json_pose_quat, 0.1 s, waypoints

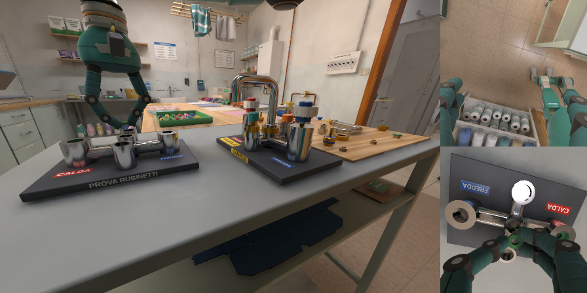R 538 -96 953, 1 3 -100, -4 100 3, 10, tips 0 -14 145, 12 13 146, -12 13 146. L 301 380 1116, 0 0 -100, 0 -100 0, 126, tips 0 75 145, 12 -74 147, -12 -74 147. Base. Head -38 20. Camera 176 -57 1008, 74 -58 -34, -62 -79 0
{"right": {"position": [0.538, -0.096, 0.953], "rotation": [0.007, -0.020, 1.000, 0.017], "gripper": 0.010, "thumb": [0.000, -0.014, 0.145], "index": [0.012, 0.013, 0.146], "middle": [-0.012, 0.013, 0.146]}, "left": {"position": [0.301, 0.380, 1.116], "rotation": [0.001, -1.000, 0.000, -0.002], "gripper": 0.126, "thumb": [0.000, 0.075, 0.145], "index": [0.012, -0.074, 0.147], "middle": [-0.012, -0.074, 0.147]}, "base": [0.000, 0.000, 0.000], "head": [-0.665, 0.349]}

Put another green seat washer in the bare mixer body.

{"right": {"position": [0.532, -0.098, 0.948], "rotation": [0.006, -0.026, 0.999, 0.020], "gripper": 0.000, "thumb": [0.000, -0.007, 0.142], "index": [0.012, 0.007, 0.144], "middle": [-0.012, 0.007, 0.144]}, "left": {"rotation": [0.000, -1.000, 0.000, 0.000]}, "head": [-0.662, 0.348]}
